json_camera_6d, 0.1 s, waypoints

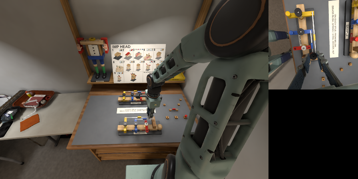R 101 160 674, 1 73 68, -20 -67 72, 26. Base. Camera 1588, 0 -73 -68
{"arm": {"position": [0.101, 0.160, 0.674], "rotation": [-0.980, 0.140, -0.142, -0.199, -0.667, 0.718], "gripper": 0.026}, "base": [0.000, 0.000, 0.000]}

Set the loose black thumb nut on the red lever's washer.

{"arm": {"position": [0.090, 0.176, 0.655], "rotation": [-0.663, 0.507, -0.551, -0.749, -0.449, 0.487], "gripper": 0.000}, "base": [0.000, 0.000, 0.000]}
